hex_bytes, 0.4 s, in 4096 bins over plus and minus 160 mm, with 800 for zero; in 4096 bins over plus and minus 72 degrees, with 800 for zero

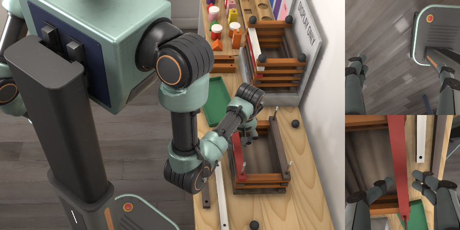R 229 1125 810, -2 100 0, -100 -2 0, 35, tips 0 -27 145, 12 26 147, -12 26 147. L -435 1367 910, 0 100 0, 78 0 -63, 126, tips 0 75 145, 12 -74 147, -12 -74 147. Base. Camera 2044, 1 77 64, 100 -1 0

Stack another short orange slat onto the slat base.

79AA0560F81E7FF9A9B5C800800800800800800800800800800800800800800800000800800800800800800800800800800800800
